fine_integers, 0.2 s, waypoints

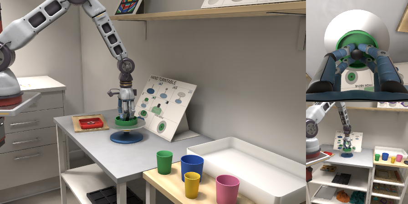R 722 111 109, 0 0 -100, -39 92 0, 6, tips 19 -12 147, 18 10 145, -18 13 146, -18 -11 146. Base. Camera 779 -1285 523, 5 97 -24, 100 -5 1
72215,11102,10903,6201,-30785,2,620,1857,-1200,14654,1842,1020,14542,-1842,1269,14608,-1842,-1129,14575,0,0,0

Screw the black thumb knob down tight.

72235,11096,10922,-2340,-31318,2,0,1857,-786,14451,1842,741,14360,-1842,726,14425,-1842,-728,14374,-2,4,1
